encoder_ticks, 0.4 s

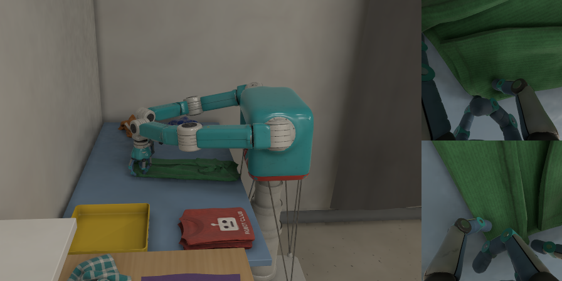R joints 74 24 -57 61 69 -90 22, 580 -115 14, 5 2 -100, 91 42 5, 29, tips 0 -9 120, -17 0 79, 0 33 123, -98 0 106. L joints 89 11 -77 42 -92 82 -107, 573 27 15, 1 1 -100, -91 -42 -1, 26, tips 0 10 122, 99 0 106, 0 -30 123, 17 0 79. Torso joints 353. Base. Camera 343 1496 786, -4 -92 -38, -100 3 4
2895,2325,1399,2745,2831,1021,2301,29,0,-9,120,-17,0,79,0,33,123,-98,0,106,3055,2172,1168,2529,996,2986,834,26,0,10,122,99,0,106,0,-30,123,17,0,79,353,0,0,2048

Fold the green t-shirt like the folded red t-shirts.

2895,2322,1398,2738,2832,1021,2297,29,0,-10,120,-17,0,80,0,33,123,-98,0,106,3052,2169,1166,2522,995,2984,830,9,0,2,121,98,0,106,0,-19,124,17,0,80,353,0,0,2048
